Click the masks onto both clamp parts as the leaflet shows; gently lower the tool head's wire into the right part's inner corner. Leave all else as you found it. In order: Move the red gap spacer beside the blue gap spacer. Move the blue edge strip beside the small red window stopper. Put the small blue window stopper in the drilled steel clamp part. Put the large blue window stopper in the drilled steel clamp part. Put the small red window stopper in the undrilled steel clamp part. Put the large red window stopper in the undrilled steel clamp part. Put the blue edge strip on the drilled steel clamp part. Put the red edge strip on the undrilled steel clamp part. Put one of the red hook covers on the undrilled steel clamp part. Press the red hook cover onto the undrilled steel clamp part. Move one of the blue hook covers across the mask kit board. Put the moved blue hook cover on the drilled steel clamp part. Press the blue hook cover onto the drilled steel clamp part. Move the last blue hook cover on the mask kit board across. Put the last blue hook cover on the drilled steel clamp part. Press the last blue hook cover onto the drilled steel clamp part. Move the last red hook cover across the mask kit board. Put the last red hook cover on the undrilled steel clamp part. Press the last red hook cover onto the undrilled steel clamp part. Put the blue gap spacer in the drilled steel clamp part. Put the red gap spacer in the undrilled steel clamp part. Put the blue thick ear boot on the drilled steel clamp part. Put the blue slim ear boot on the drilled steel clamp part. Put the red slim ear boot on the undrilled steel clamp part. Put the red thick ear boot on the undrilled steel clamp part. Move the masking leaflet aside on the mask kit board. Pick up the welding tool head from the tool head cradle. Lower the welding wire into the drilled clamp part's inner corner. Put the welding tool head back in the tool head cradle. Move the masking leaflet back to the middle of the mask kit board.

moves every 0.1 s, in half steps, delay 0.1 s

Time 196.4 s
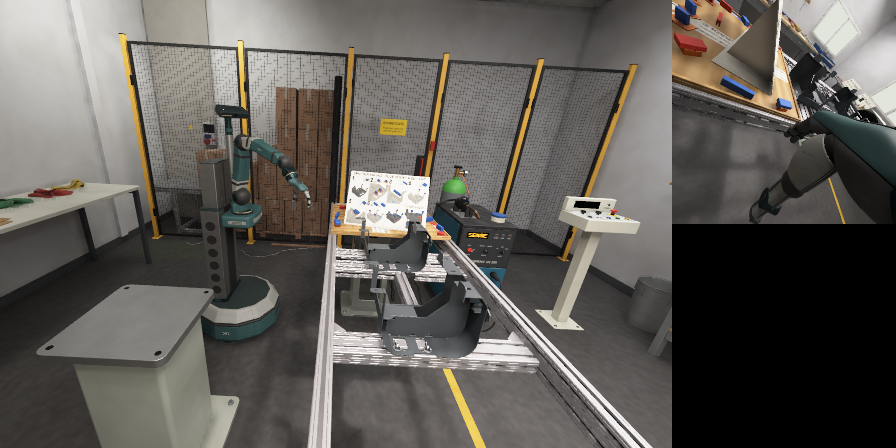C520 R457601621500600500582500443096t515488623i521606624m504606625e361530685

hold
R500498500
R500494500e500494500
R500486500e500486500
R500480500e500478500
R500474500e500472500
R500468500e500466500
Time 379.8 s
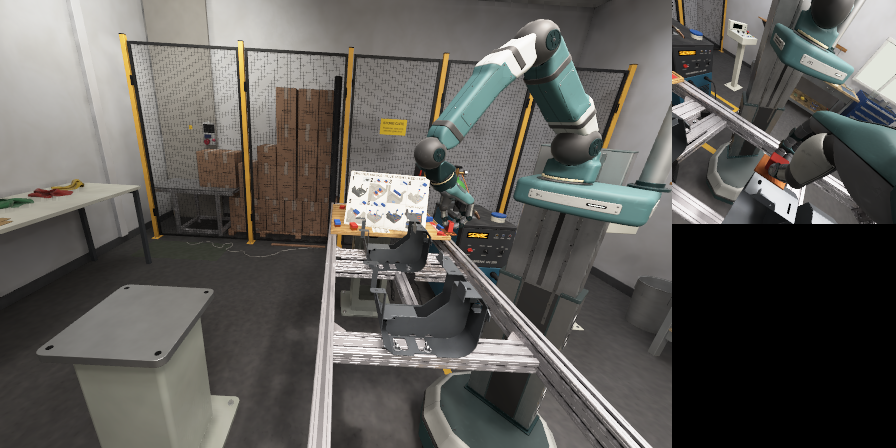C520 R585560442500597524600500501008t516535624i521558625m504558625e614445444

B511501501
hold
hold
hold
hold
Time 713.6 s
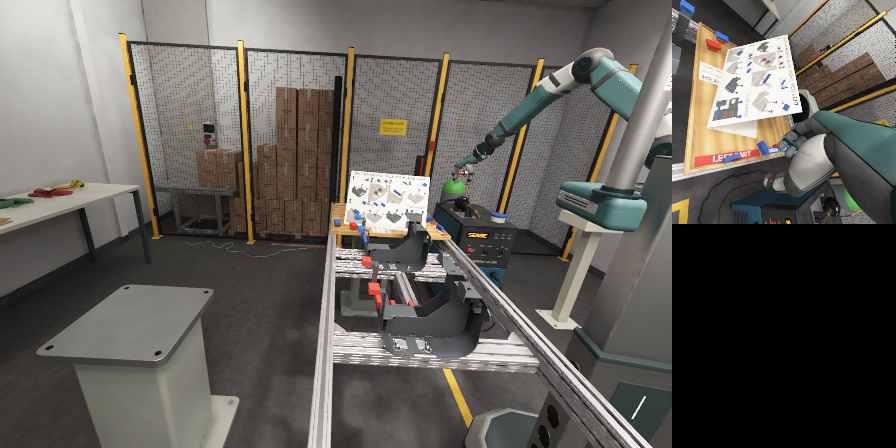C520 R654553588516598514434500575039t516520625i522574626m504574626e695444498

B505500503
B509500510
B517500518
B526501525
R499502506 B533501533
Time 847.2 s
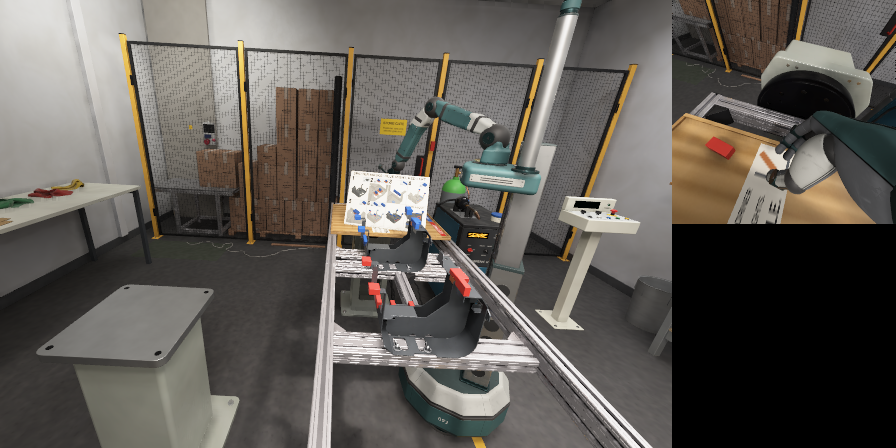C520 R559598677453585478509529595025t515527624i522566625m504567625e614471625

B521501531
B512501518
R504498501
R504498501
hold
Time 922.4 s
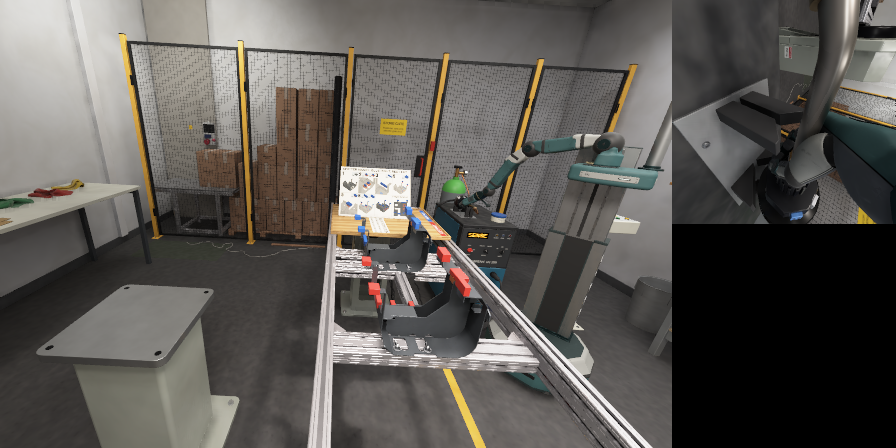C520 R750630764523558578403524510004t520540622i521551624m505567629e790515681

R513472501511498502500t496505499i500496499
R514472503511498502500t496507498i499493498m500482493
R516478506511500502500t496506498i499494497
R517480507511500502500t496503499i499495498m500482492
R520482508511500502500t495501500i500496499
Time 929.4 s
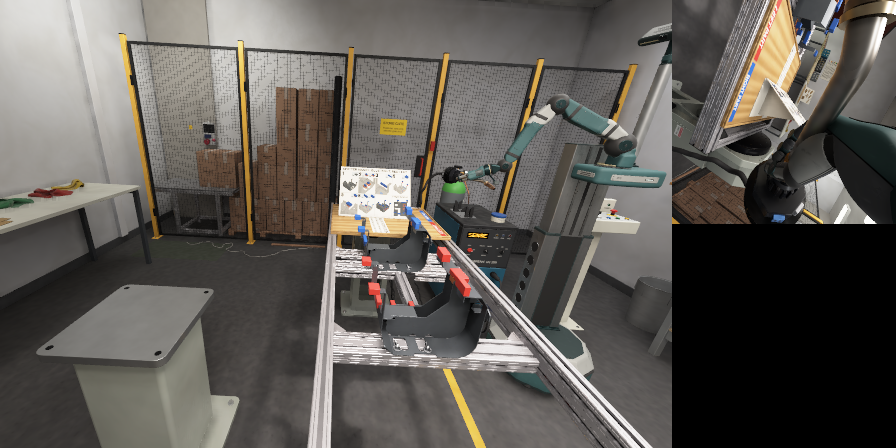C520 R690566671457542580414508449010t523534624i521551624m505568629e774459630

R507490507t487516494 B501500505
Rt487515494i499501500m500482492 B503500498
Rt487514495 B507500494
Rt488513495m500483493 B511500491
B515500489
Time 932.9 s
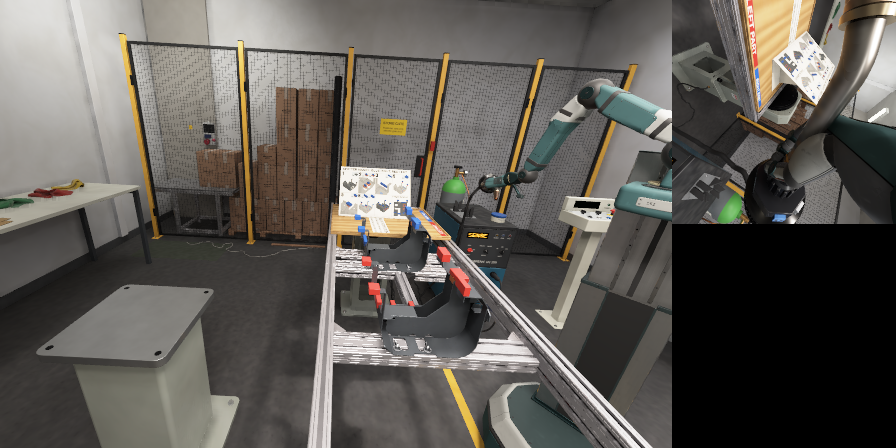C520 R706566616536542584407507536010t523534624i522550624m505568629e727459524

Rt488514495m500483493 B572496449
Rt489513495 B571496450
Rt489514495 B569496452
B567496454
Rt488515494m499482492 B565497456
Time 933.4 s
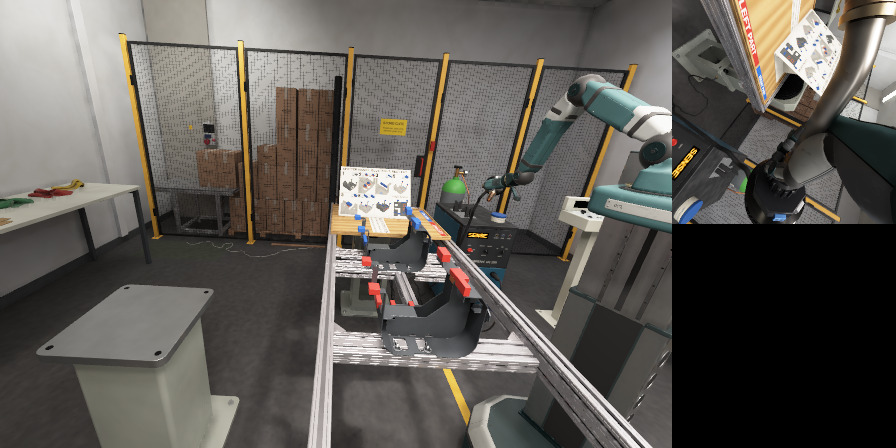C520 R703566603553542574417507555010t522534624i521551624m506568629e702459508

R511492498 B564497458
R509492497511502495500i500499500 B561497459
Rt488516494m500481492 B558497461
R511492497 B556498464
B553498466
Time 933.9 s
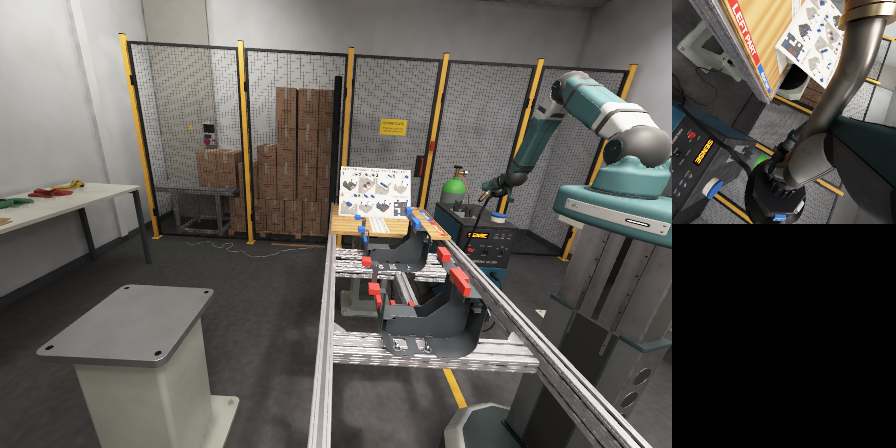C520 R699566594563542565426507567010t522534624i521551624m505568629e686459501

B549498468
Rt488515495i499500500 B545498470
B542499474
B539499476
Rt489513495m500482493 B536499478
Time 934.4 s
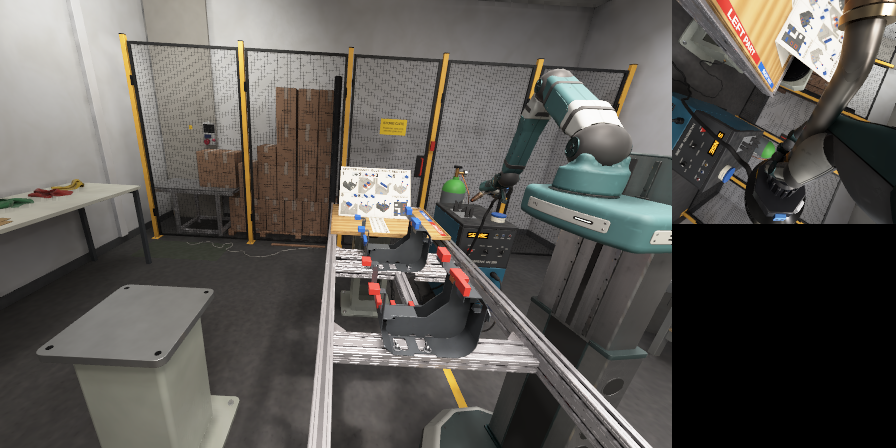C520 R694566587572542556436507577010t522534624i521551624m505568629e666459497

B532499480
Rt489512496i500501500m499483493 B528500484
R510492495t489511496 B524500487
R508490494507502492500t489512496 B520500488
Rt489513495m500482492 B516500489
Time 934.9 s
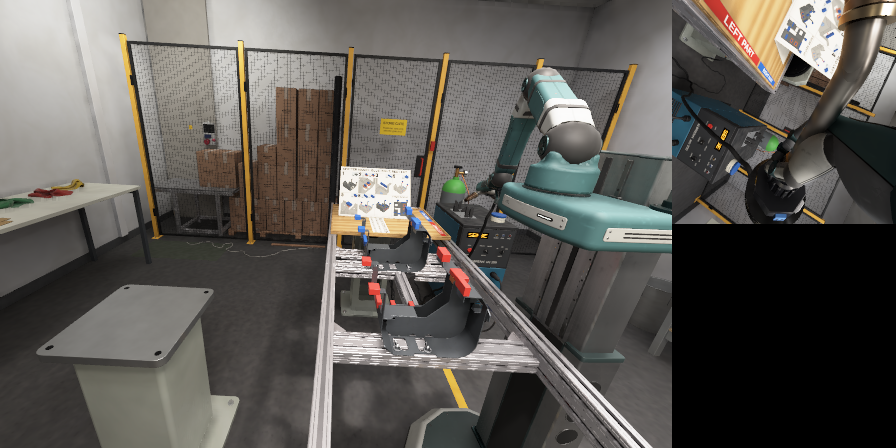C520 R689566583575542551442507581010t523534624i521551624m504568629e656459495

R512490493t488514495i500499500 B512500491
Rm500481492 B508500494
Rt488515494m500481492
hold
Rt488514495i499500500
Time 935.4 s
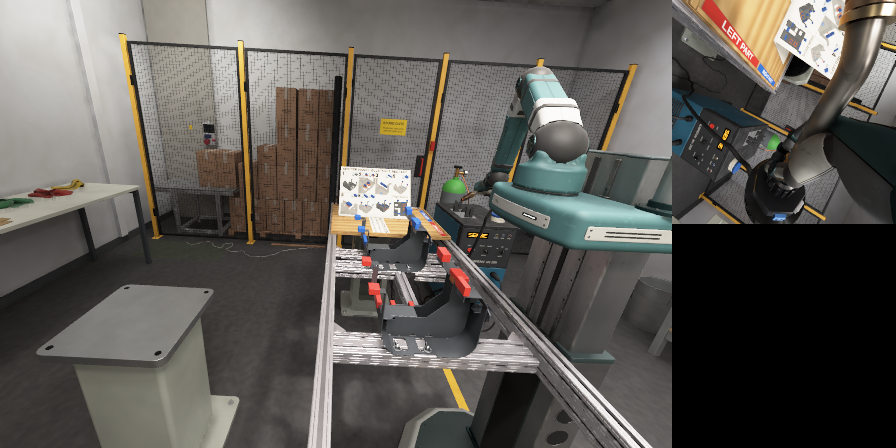C520 R687566583576542549443507582010t523534624i522551624m505569629e653459495

hold
hold
R510492492507502489500
hold
Rt489513495m500482493
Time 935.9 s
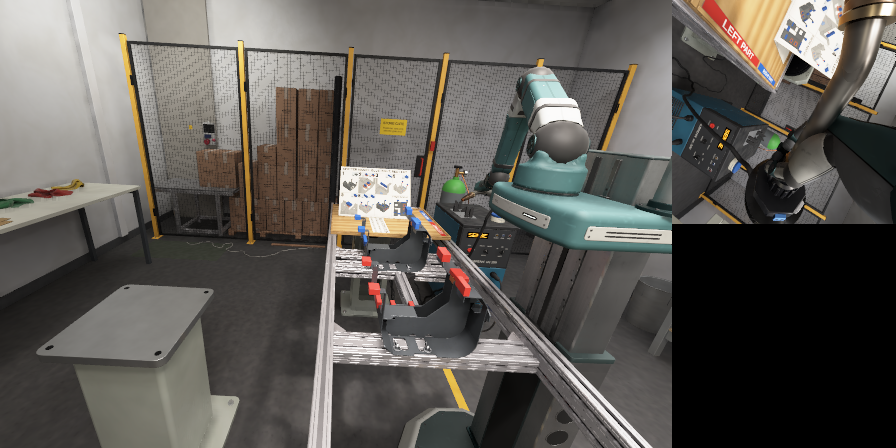C520 R688566582577542549443507582010t522534624i521551624m505568629e654459495

hold
hold
R497492495 B502500499
B508500497
R503490495506502491500 B515500495
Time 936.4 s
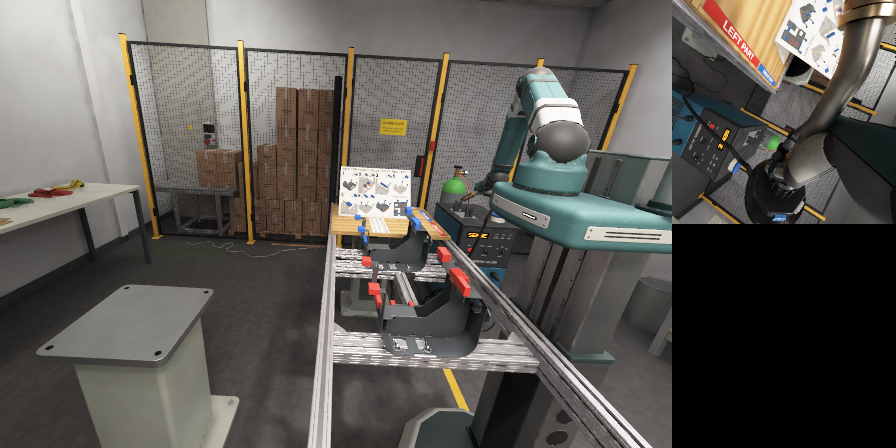C520 R687566582576542549443507582010t522534624i521551624m505569629e652459495

R506490493 B515500496
hold
hold
hold
hold
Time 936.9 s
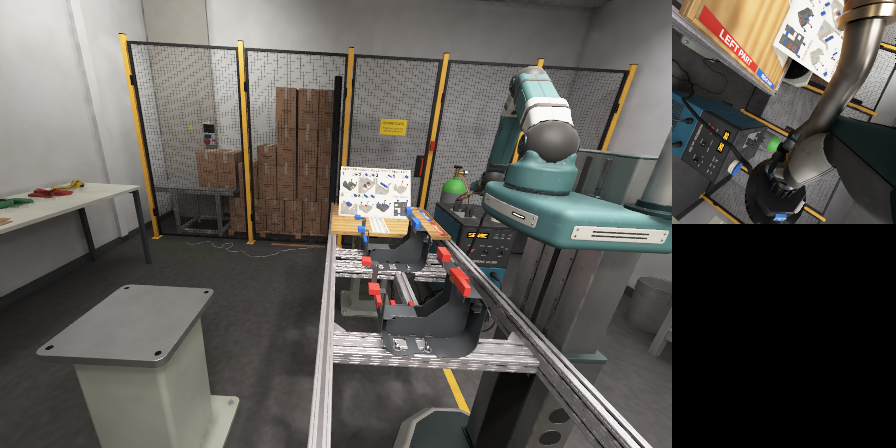C520 R684566582576542549444507582010t522534624i521551624m505568629e649459495

hold
R493490494508502492500 B500500500
R499492496
R508492494506502491500
hold
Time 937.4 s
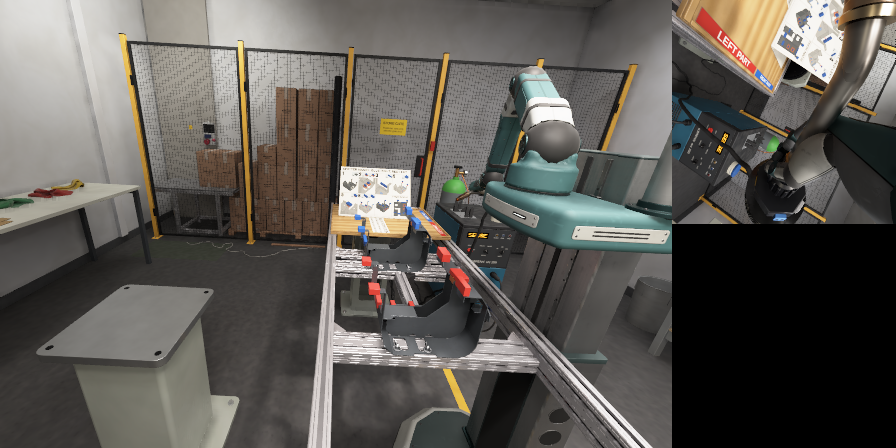C520 R682566583576543549443507582010t522534624i521551624m505568629e648459495

hold
hold
hold
hold
hold
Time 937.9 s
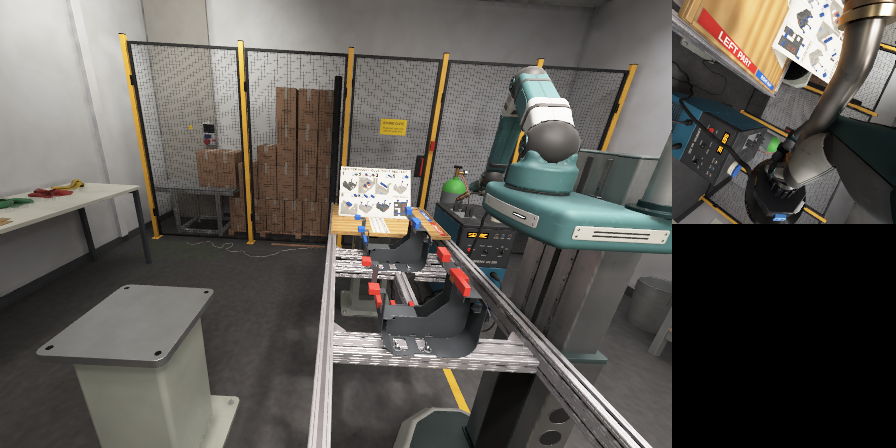C520 R682566582576543549443507582010t522534624i521551624m505568629e648459495

hold
hold
hold
hold
R496486491507500489500
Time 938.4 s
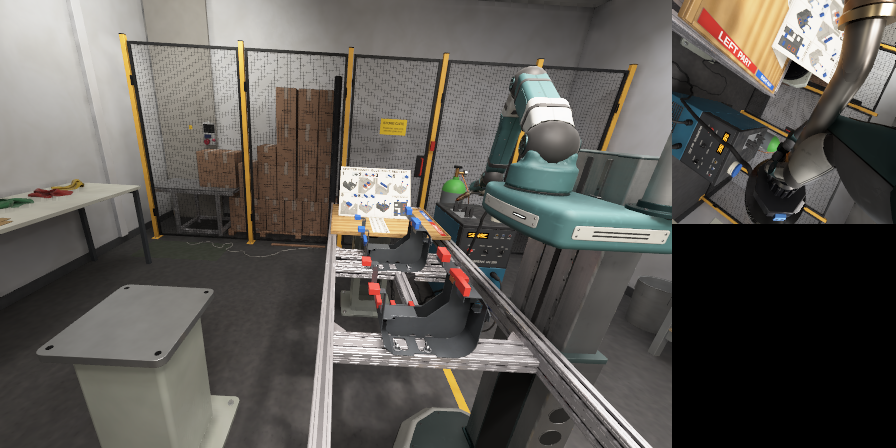C520 R682566582576543549443507582010t522534624i521551624m505568629e648459495

R480480489505496489500
R463474485505494489500
R453472482505492489500
R448470483505492487500
R450470484503490486500
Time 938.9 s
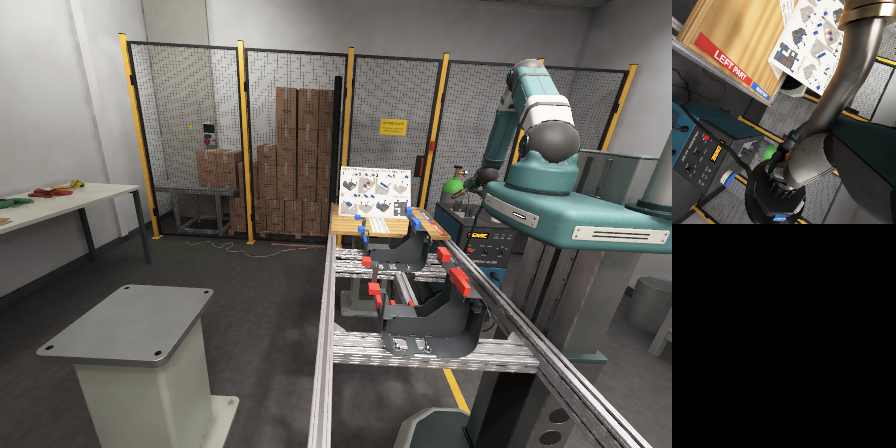C520 R670562580573542554437510577010t522534624i521551624m505569629e642453493

R450470484503490488500
R450472484503490488500
R448470483505490489500
R448470483505490489500
R448470485505490487500e476480482
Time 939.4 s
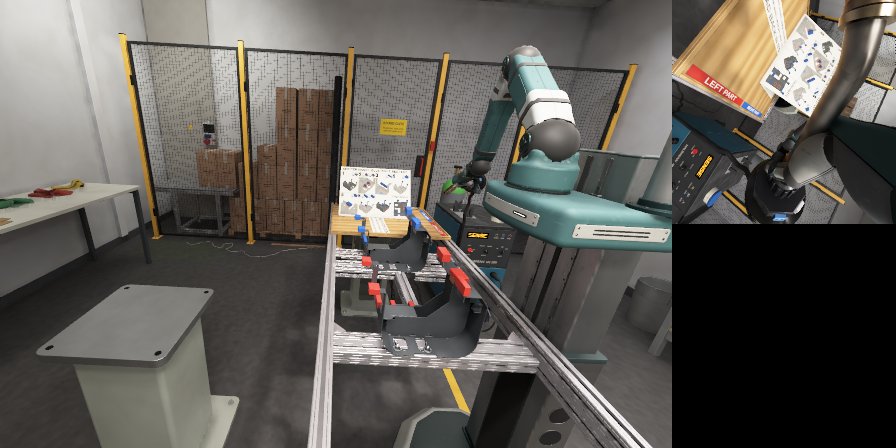C520 R653556578567542561429516568010t522534624i521551624m505569629e635446489

R448474487505490487500
R448478487507488487500
R445474491508488485500t495513496i499495498m500483494
R443482490508488485500e476494488
R444484495510488486500
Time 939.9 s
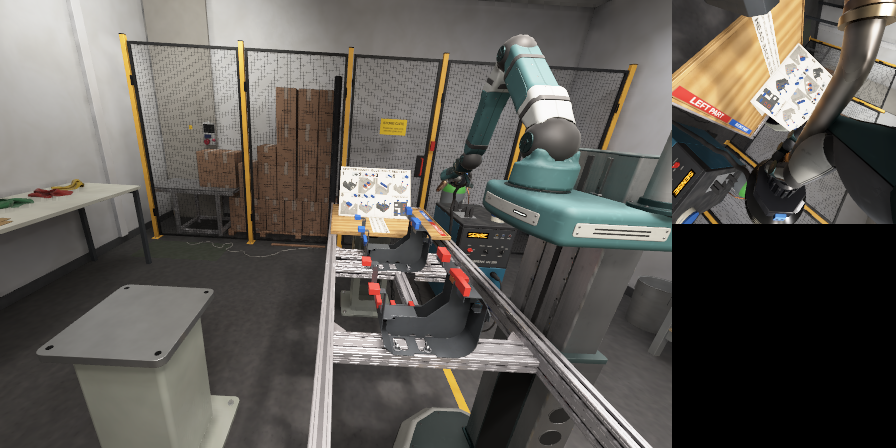C520 R637552576561541569421521557010t523535624i521551624m505568629e628442486

R444486495510488486500
R441484496510486486500
R439488496510486484500t494511496i499496498m500484494
R439488496512486484500
R440488494513486487500t493510497
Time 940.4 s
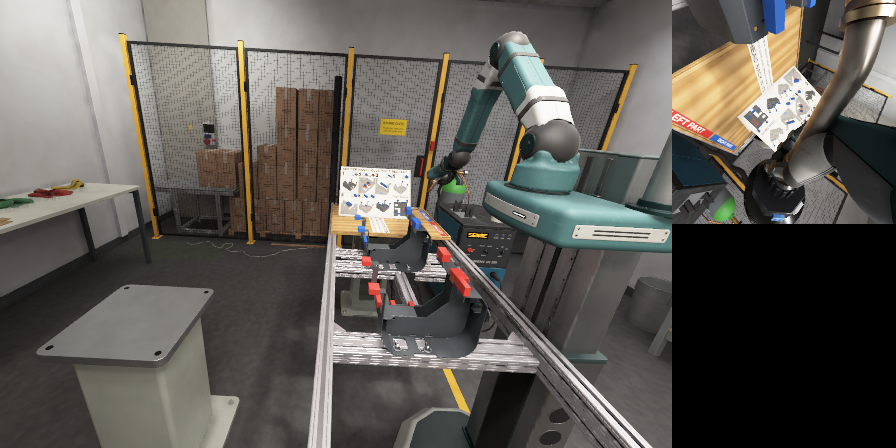C520 R621550576553537576415527546010t523535624i521551624m505568629e622441484

R440486494513486487500t493511497
R437486495513484489500t493513496i499494498m500483494
R437486497513484489500
R435488497515482489500t493512496i499495498
R433488498517482488500t493511496i499496498m499484494
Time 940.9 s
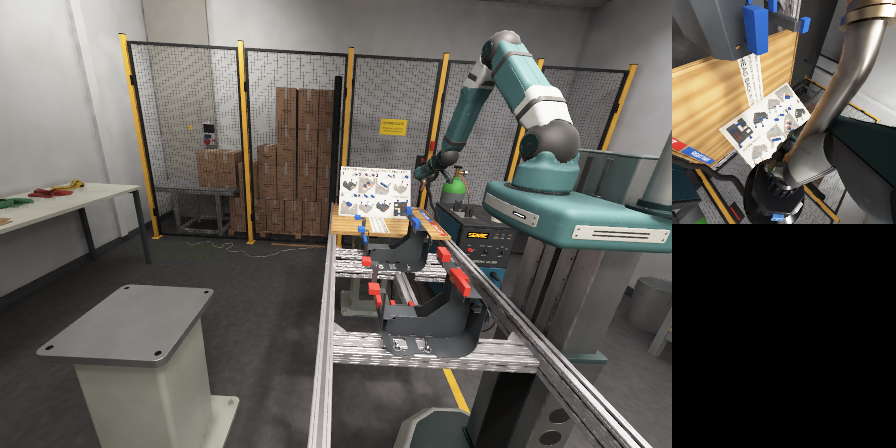C520 R603549576543532584411532533010t524535624i522551624m505568629e614441483

R432488500519482488500t492510497i499497498m499485494
R430492500517482488500t492508497i499498499
R432494500517482488500
R436492501519484490500t491509497i499497499
R445492499518486492500t491512496i499496498
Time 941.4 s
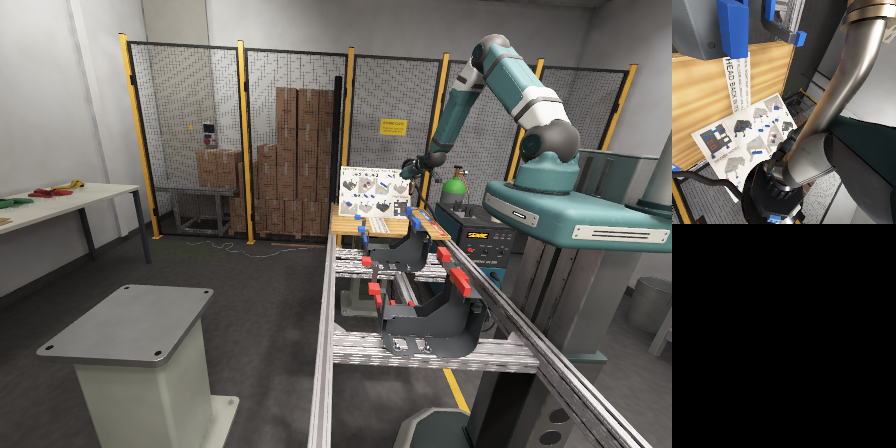C520 R587549578533524591410537523010t525534624i522551624m504567629e608444485

R455492497516488494500t491514496i499495498m501485494
R470492495514492495500
R481492493i499494498
hold
Rt490512496i498495498
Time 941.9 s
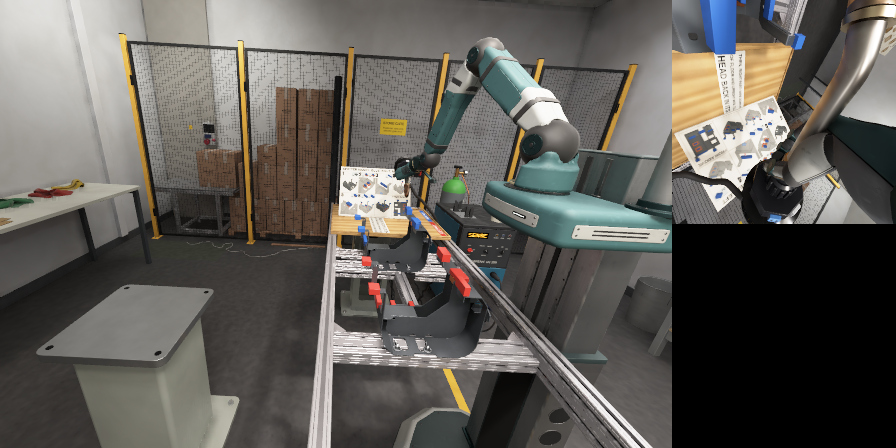C520 R583549579530521593410539520010t525535624i522551624m505567629e606445485

Rt490511496i498497498m500486494
Rt489509497i499498499m500486495
hold
Rt490510497i499496499
Rt490511496i499496498m500485494
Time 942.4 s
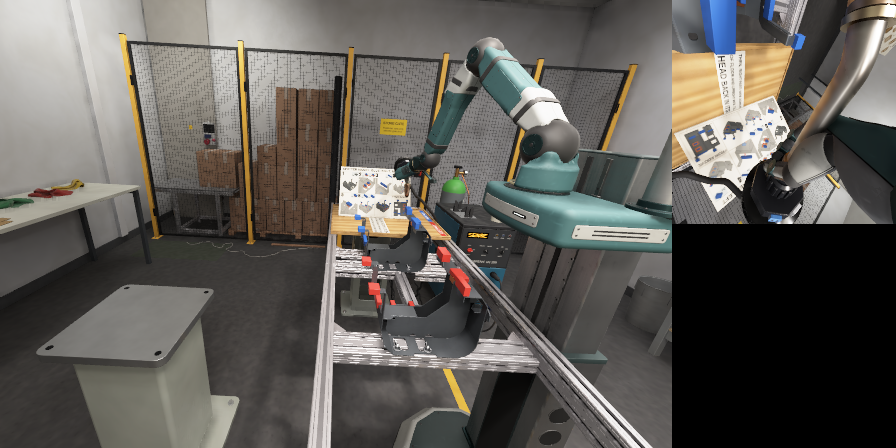C520 R583549579530521593410539520010t525534624i522551624m505568629e606445485

hold
Rt489510497
Rt489511496
Rt490513496i498495498
Rt490514496i498494498
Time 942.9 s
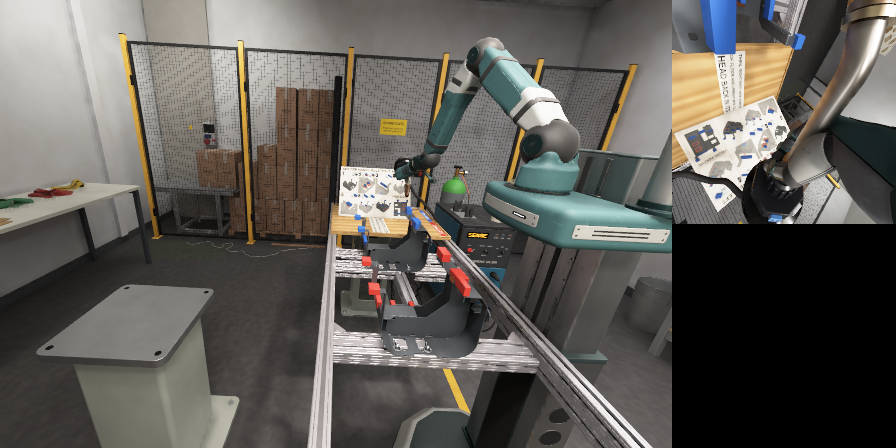C520 R583549579530521593410539520010t525534624i522551624m505567629e606445485

Rm500484494
Rt490514495
Rt490512496i499495498m500485494
Rt489510496i499497498m500486494
Rt489509497i499498499m500487495
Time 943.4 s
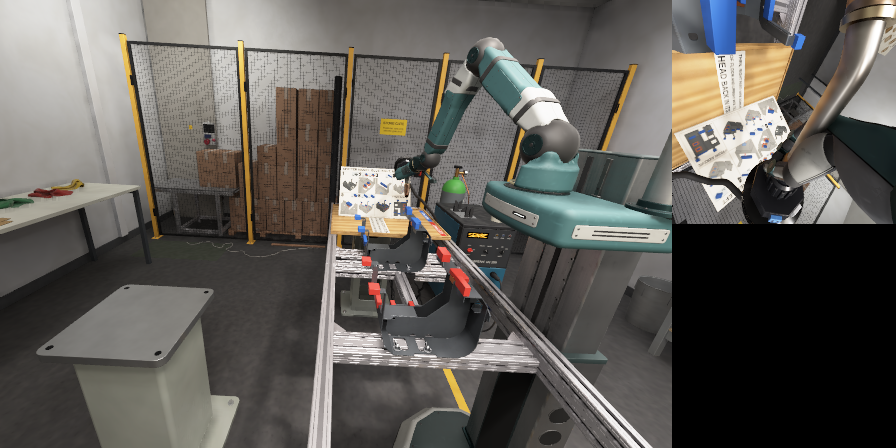C520 R583549579530521593410539520010t525534624i521551624m504567629e606445485

Rt489508497
Rt489511497i499496499m500486495
Rt489513496i499495498m500485494
R485492492
R474492496513494497500t489512496i499496498
R459494498515490497500t488511496i499497498m501486494
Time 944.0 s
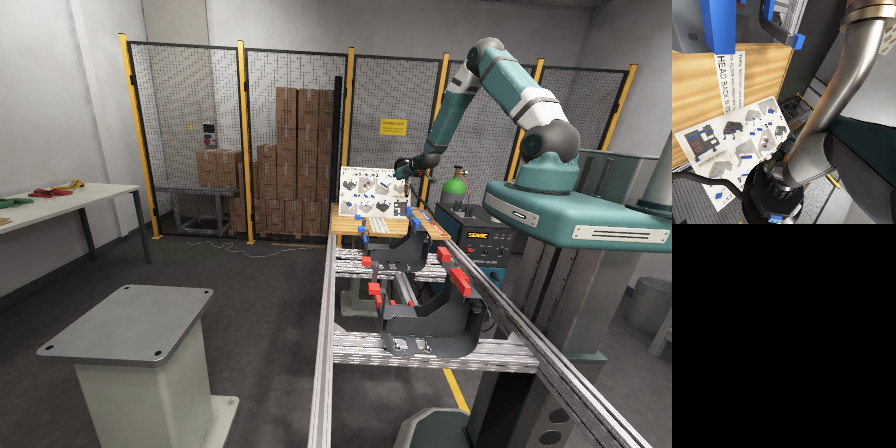C520 R582549580529521593410539519010t525534624i521551624m504567629e606446485

R440494502517488496500t488510497m501486495
R425494504519486496500i499497499
R418496507521484497500t492512496i499495498m500485494
R418502507519484496500
R420506509519486496500
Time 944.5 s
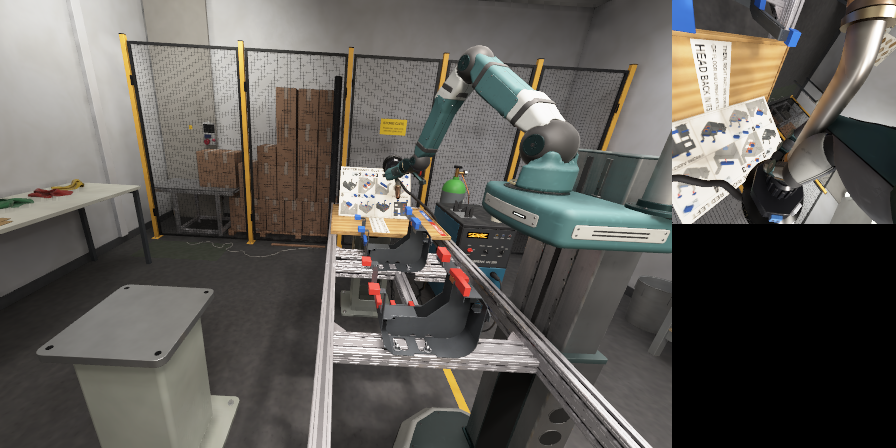C520 R567550584521514597409540514010t525534624i522552624m505567629e599452488

R421510512519486496500
R421514514519486498500
R421518514518488500500
R423526512518488500500
R428532509517488498500
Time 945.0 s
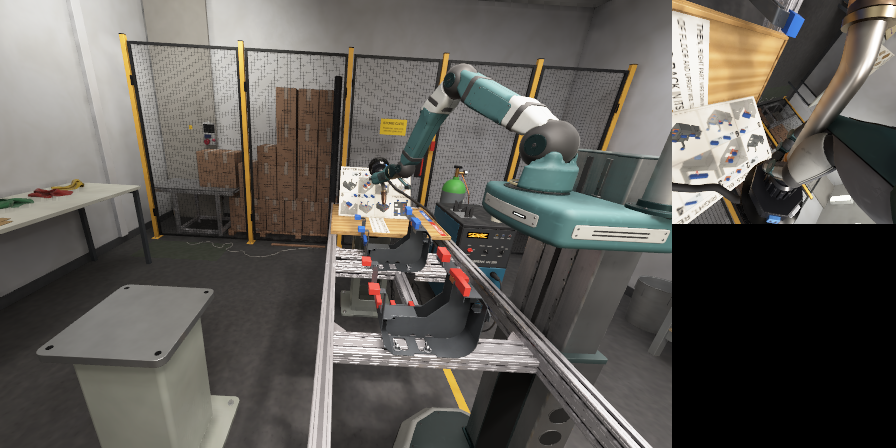C520 R553556592515507599409539511010t526534624i522551624m505566629e592464493

R437542503517490498500
R447550498
R459558492513492499500
R465558490513492497500
R472556487514492495500
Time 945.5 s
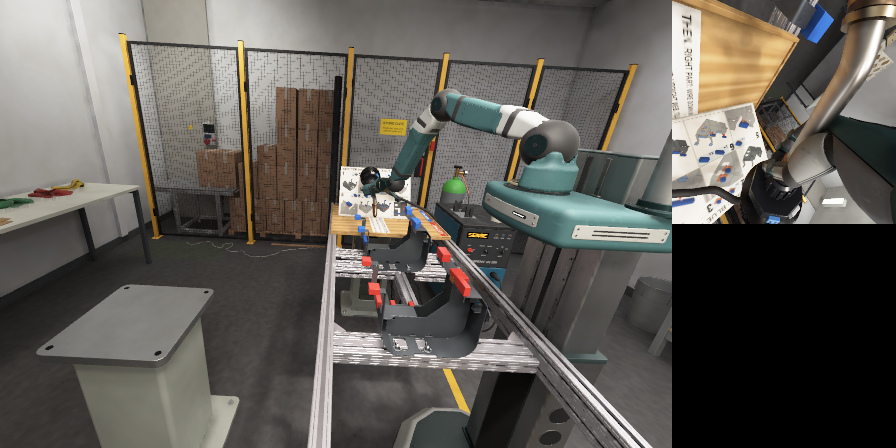C520 R546572595512503599409540509010t526534624i522551624m505566629e588481498

R477550484512494495500
R479538485512494495500
R479526485
R479512487
R480500487
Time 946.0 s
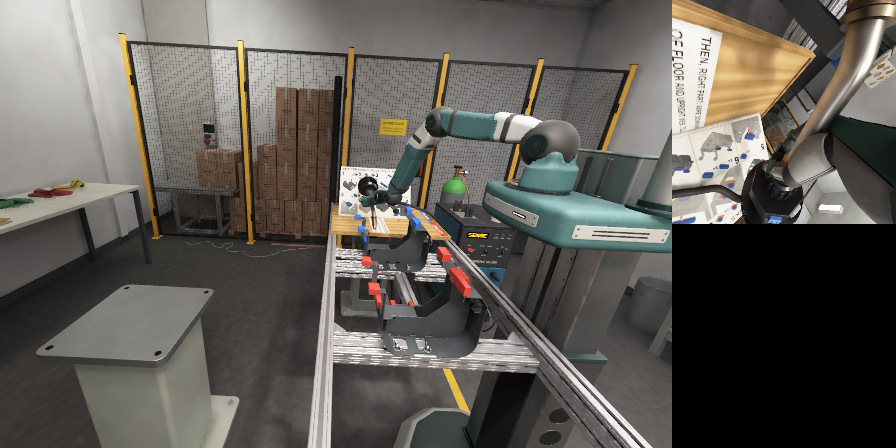C520 R545582595510500599410542509010t525534624i522551624m505566629e587491499

Rt492513496
hold
hold
hold
hold
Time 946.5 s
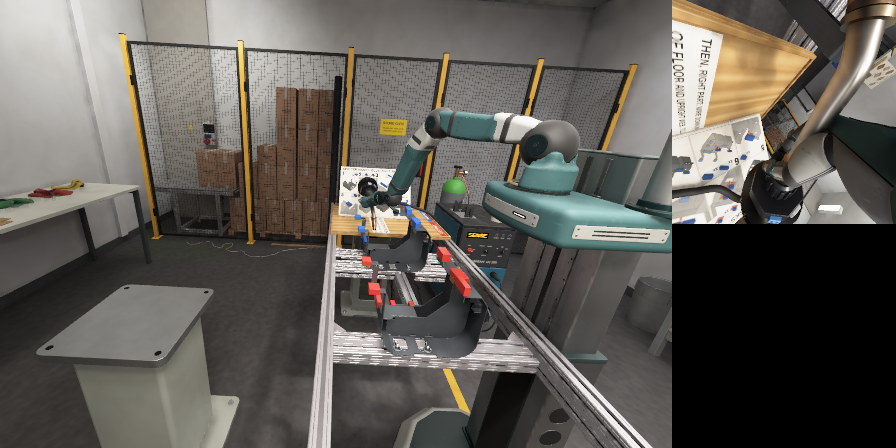C520 R545582595510500599410543509010t525534624i522551624m505566629e587491499

hold
hold
hold
hold
hold
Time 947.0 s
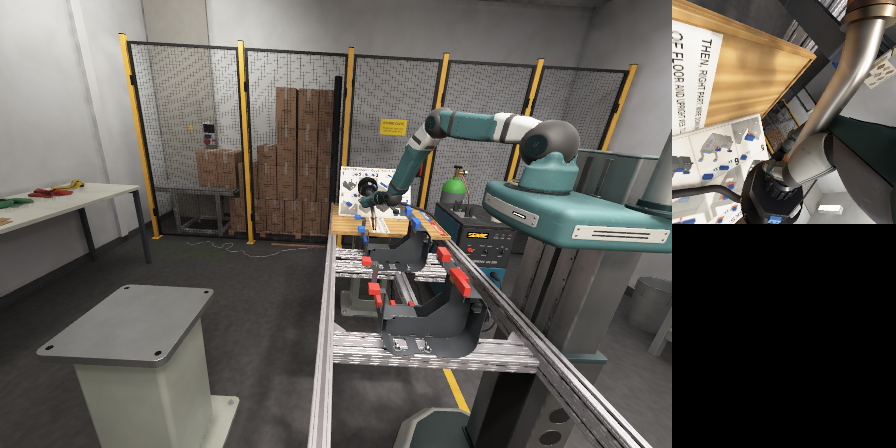C520 R545582595510500599410543509010t525534624i522551624m505566629e587491499

hold
hold
hold
hold
R482502488507496498500
R482512488507496496500
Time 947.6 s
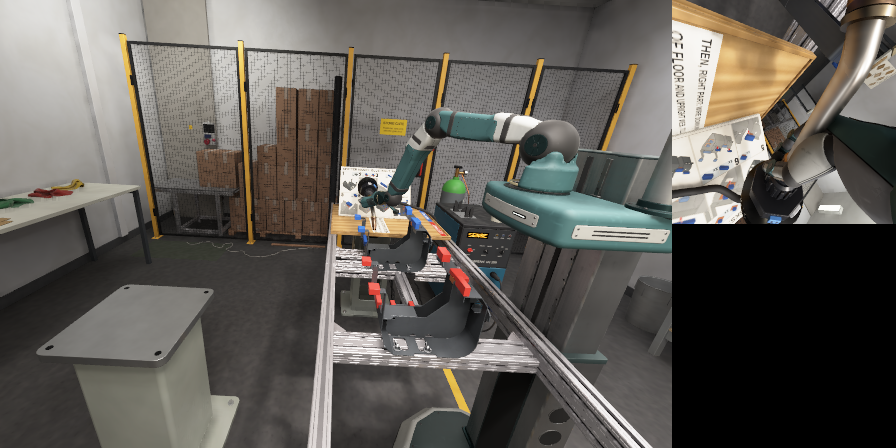C520 R545583595510500599410543509010t525534624i522551624m505566629e587492499

R482522488505496495500
R487528487506496493500
R494532484506496491500
R499530485506496493500t495513496
R502530484504498493500
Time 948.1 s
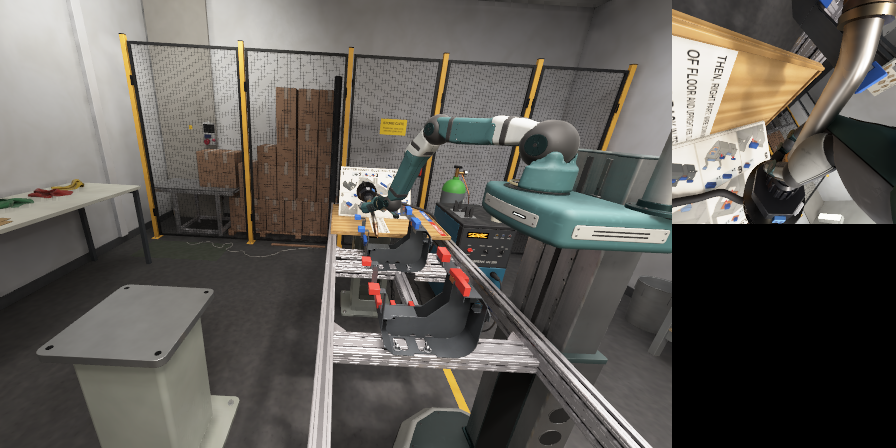C520 R546590594509498600413548508009t523535624i521550623m505567629e587499500

R504530483504498493500
R504530483504498491500t497511496m499485494
R502528482502496490500
R500530482502496490500t498509497
R496530481504496493500t499509497i500497499
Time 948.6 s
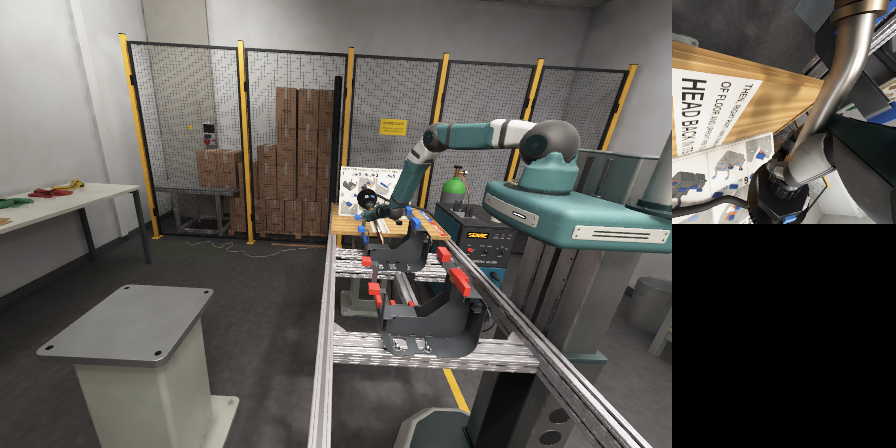C520 R549600592507497600417555507004t522538623i521549623m505566628e587505500

R494526484505496495500t499509497m499486494
R493520488505496495500t500509497
R492514490t500508498
R492508492502498499500t500507498i499497499
Rt500506498m499488495
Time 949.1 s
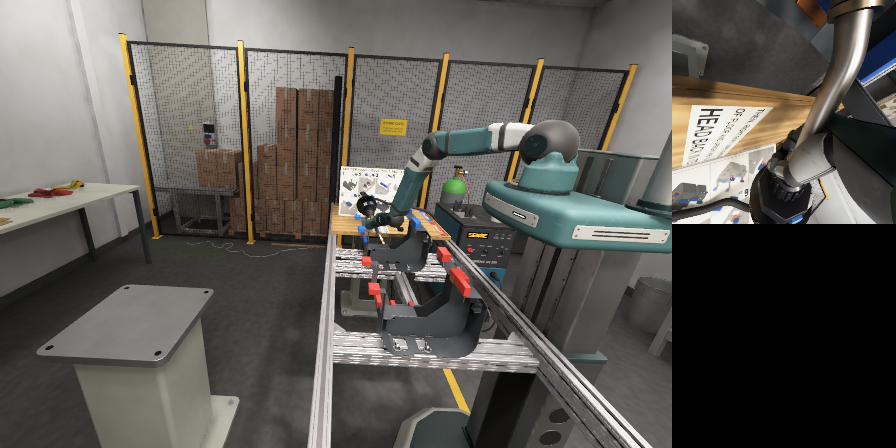C520 R550607590505495600420559507003t522539623i521550623m505564628e587510500

Rt499505498i499498499
R491494494t499504499i500499499m499490496
Rt498503499
Rt498502499i500499500
Rt498503499
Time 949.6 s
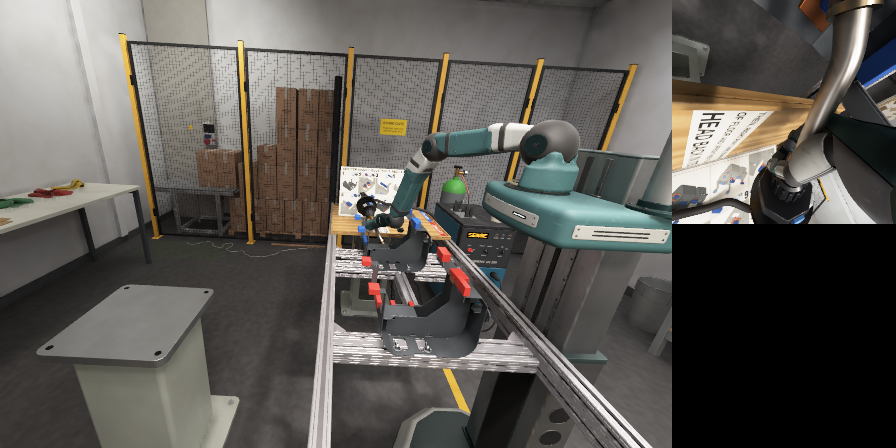C520 R550608590505495600420560507004t522539623i521551623m504564628e587511500

Rt499504499
Ri500498499
R493492494501500502500
R499492496499502506500t498503499i500499499
R500492498496504507500
R500494498494504509500
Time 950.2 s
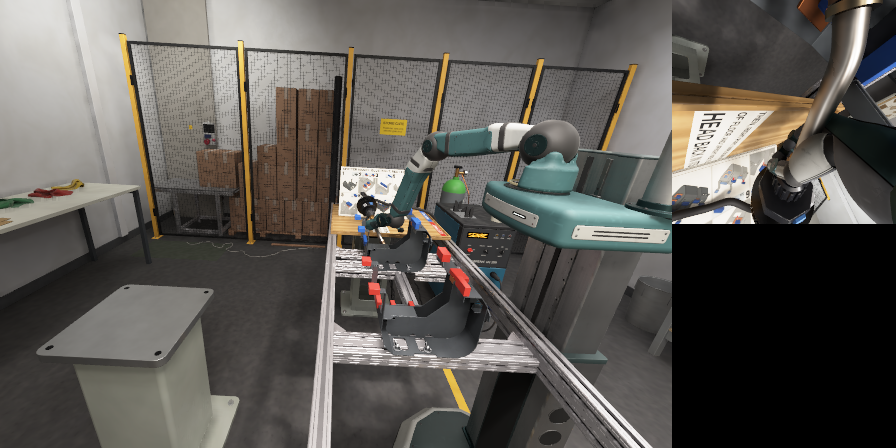C520 R551607590506496600419559507004t521539623i521551624m504564628e588510500

R500498500494504509500t500503499
R500502502494504509500t500504499i500498500
R498502501496504507500t496504499m500492497
R496500501499504506500i500497499
Rt496503499
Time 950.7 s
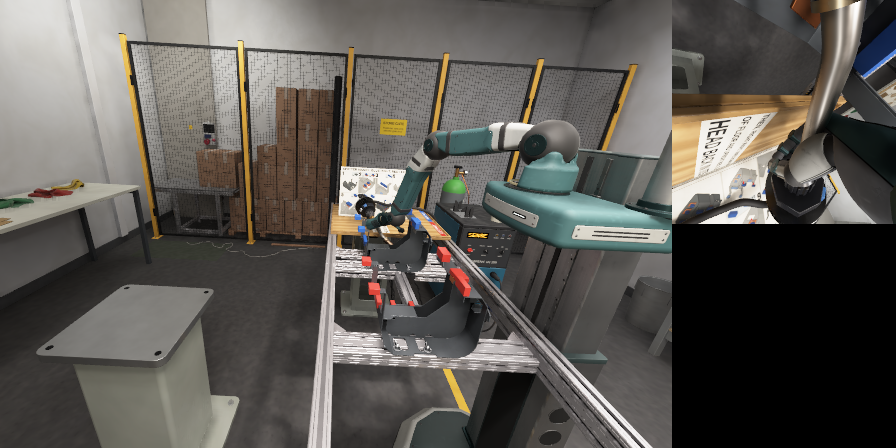C520 R553609591511505599416554507002t519539623i521551624m505562627e589510501

Rt498501500i500499500
R490494491503500503500t498500500m499491497
Rt498499500i500500501m499492497
R489494493t499498500i500501500
hold
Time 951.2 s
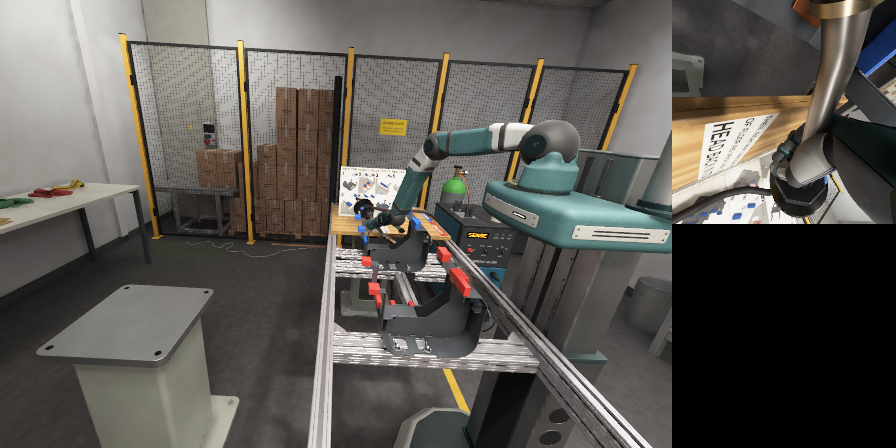C520 R554609592511506599416553507004t516538623i521552625m506563628e589510501

Rt500498501m498492497
hold
Rt500502500i500499500m498491497
Rt500504499
Rt500503499
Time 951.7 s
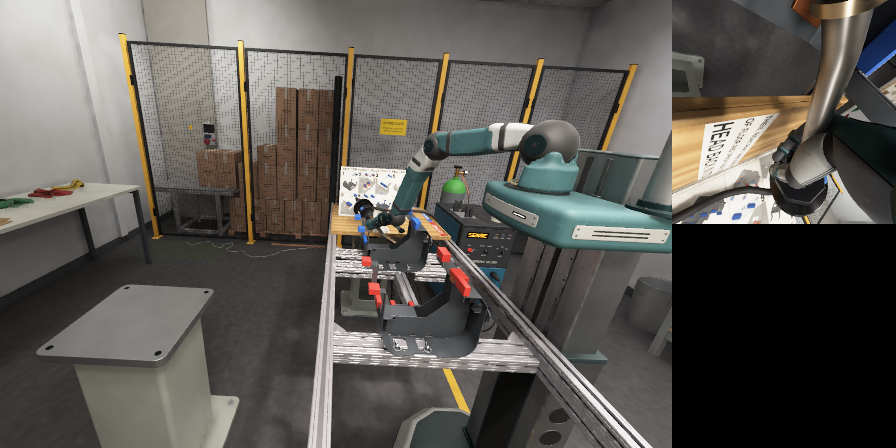C520 R554610592511506599416553507007t515536624i521552625m506564628e589510501

R489490493503500505500t500499500
R487484493501502506500i500501500
R486478490500502510500t500498501i500502500m498491497
R485476492500502510500
R485478492500502510500i500501500
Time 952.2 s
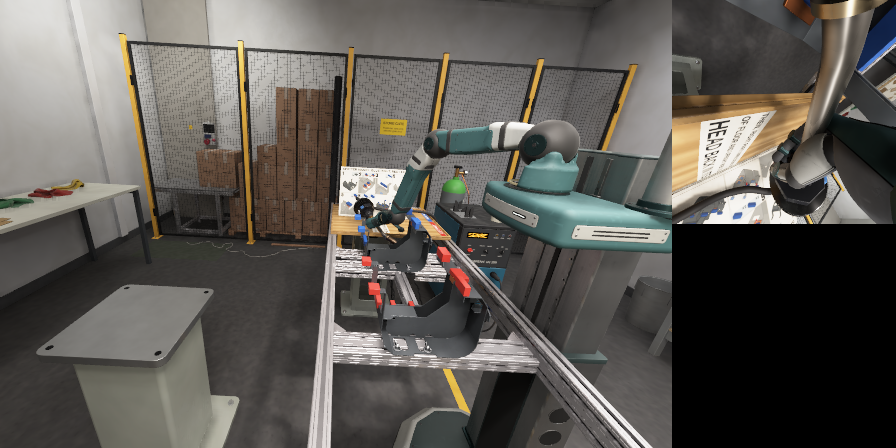C520 R553608591512508599414551506007t515536623i521552624m506564628e589507501

R485482492499504512500
R487484495499504512500m499492497
R487486495502502511500
R487488495502502511500t500499500
R486488497502504511500i500501501
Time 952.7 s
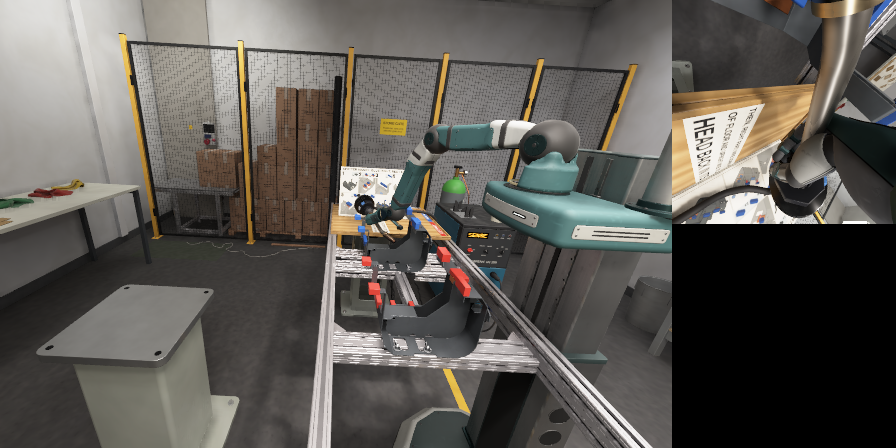C520 R552605591514513598411545507008t515535624i521553624m506564628e588504501

R488490499502504511500
R488492499502504511500
R490496500502504511500
R489496502503504513500
R489498502503504513500
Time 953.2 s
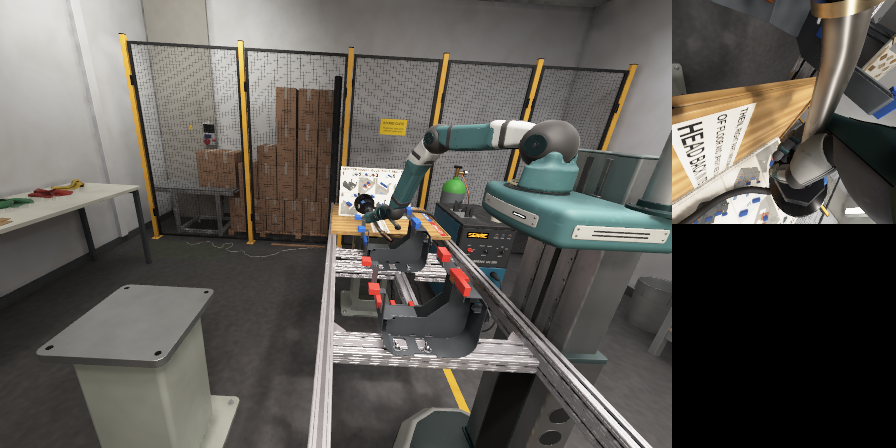C520 R551604593516516597407537509010t515534624i521554625m506564628e588505501

R491500504501504515500
R491500504501504513500
hold
hold
hold
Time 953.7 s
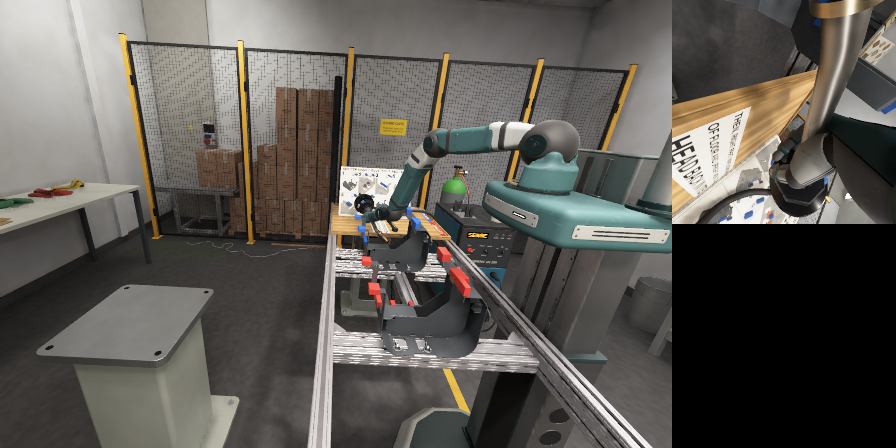C520 R550606594517519597405530511010t515534624i521554625m506564628e588508501

hold
hold
R499494498
hold
hold
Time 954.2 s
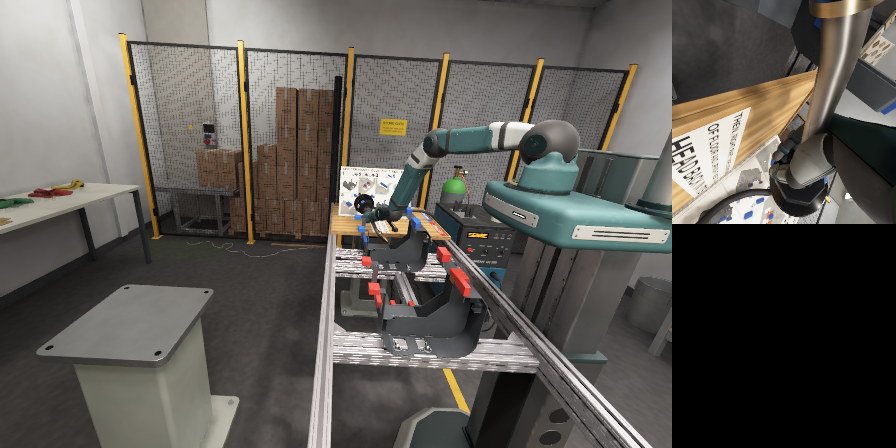C520 R550606594517519597405530511010t515534624i521554625m506564628e588508501

hold
R499502496501500502500
R499508494
R500512492
R500512492
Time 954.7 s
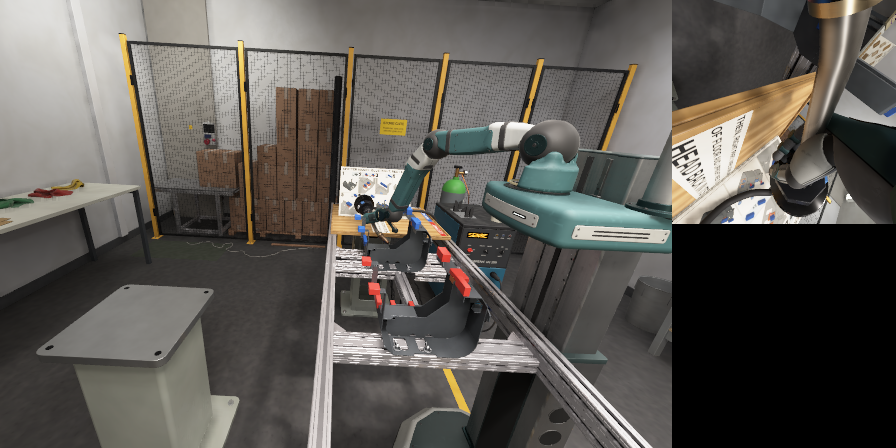C520 R550608593517519597405530511010t515534624i521554625m506564628e588509500

R502514490501500502500
R502512492
R501508494
R501506494
R499502494
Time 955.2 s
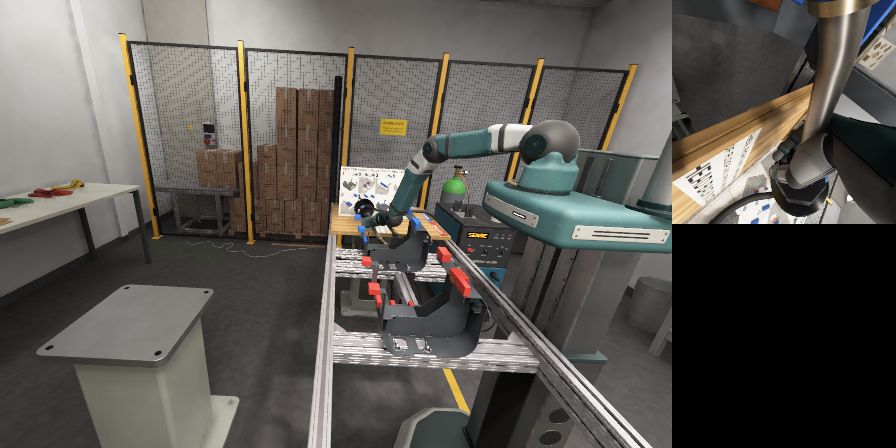C520 R551612592517519597405530511010t515534624i521554625m506564628e588513500

hold
hold
hold
hold
hold
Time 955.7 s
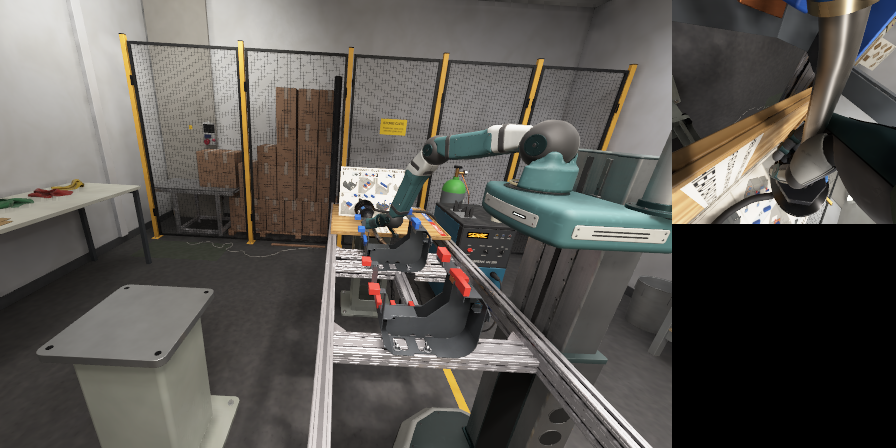C520 R551613592517519597405530511010t515534624i521554625m506564628e588513500

R497494495
hold
hold
hold
R497496497
R498498493
